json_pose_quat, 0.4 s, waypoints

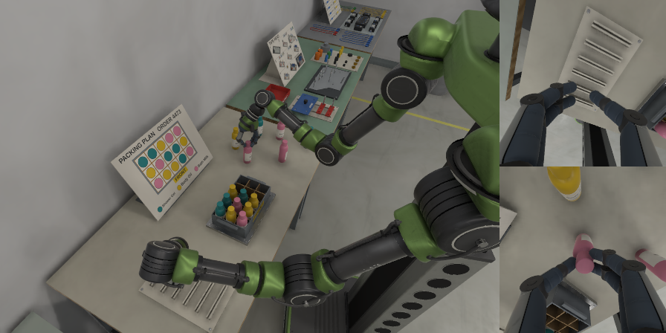R 560 -432 118, 0 -1 -100, -83 -56 1, 16, tips 0 -16 145, 12 18 147, -12 16 146. L 639 243 170, 0 0 -100, 6 -100 0, 19, tips 0 19 145, 12 -17 147, -12 -18 147. Base. Camera 411 588 1018, 9 -70 -71, -98 -17 4
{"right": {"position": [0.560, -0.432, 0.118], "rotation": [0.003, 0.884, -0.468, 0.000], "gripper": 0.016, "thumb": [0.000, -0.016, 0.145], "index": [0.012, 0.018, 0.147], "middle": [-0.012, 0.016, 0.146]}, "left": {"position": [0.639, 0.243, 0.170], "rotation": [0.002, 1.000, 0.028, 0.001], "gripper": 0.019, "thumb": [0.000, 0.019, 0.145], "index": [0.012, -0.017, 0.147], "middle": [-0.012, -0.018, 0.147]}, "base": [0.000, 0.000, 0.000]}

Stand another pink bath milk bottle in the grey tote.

{"right": {"position": [0.559, -0.407, 0.174], "gripper": 0.001, "thumb": [0.000, -0.006, 0.141], "index": [0.012, 0.008, 0.144], "middle": [-0.012, 0.009, 0.144]}, "left": {"middle": [-0.012, -0.017, 0.147]}}
